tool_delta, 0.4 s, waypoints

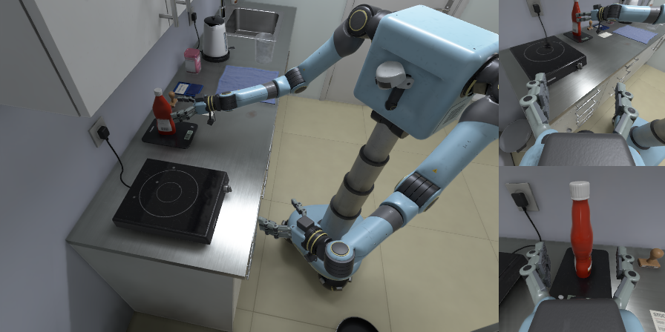R -279 761 967, -98 21 1, 1 0 100, 104. L 114 721 449, -57 31 76, 80 1 60, 104. Camera 916, 4 76 65, 100 -5 0

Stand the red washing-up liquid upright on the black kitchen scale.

R507500437499501500500 L500500500500500500500
